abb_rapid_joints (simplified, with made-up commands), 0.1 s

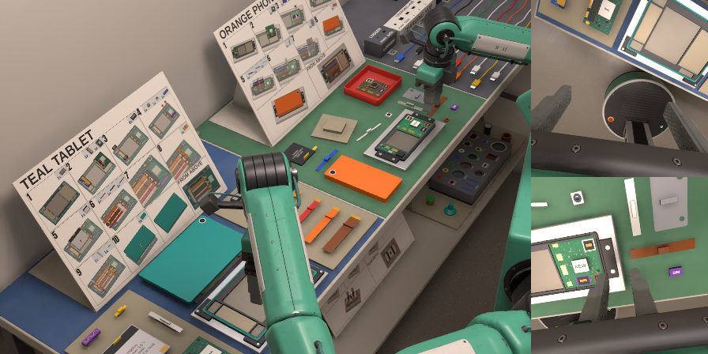R joints -25 75 39 122 -95 107 -141, 384 -518 55, 2 0 -100, -27 -96 -1, 26. L joints 111 51 -86 109 -70 104 -119, 511 245 227, 0 0 -100, 0 -100 0, 110. Torso joints 502. Base. Camera 137 1173 1318, 28 -70 -66, -94 -34 -4
T_ROB_R: MoveAbsJ [-25.1,75.2,38.9,122.2,-95.2,107.0,-141.0], v10, fine, tool0;
T_ROB_R: g_MoveTo 25.8;
T_ROB_L: MoveAbsJ [111.3,51.1,-86.4,109.1,-70.4,104.3,-119.1], v10, fine, tool0;
T_ROB_L: g_MoveTo 110.0;
Set_torso [501.9];
Set_base [0.0,0.0,0.0];

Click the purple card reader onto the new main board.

T_ROB_R: MoveAbsJ [-36.3,70.0,52.3,120.4,-97.8,109.3,-150.2], v600, fine, tool0;
T_ROB_L: MoveAbsJ [111.4,51.1,-86.4,109.0,-70.4,104.4,-119.1], v10, fine, tool0;
Set_base [0.0,0.2,0.0];
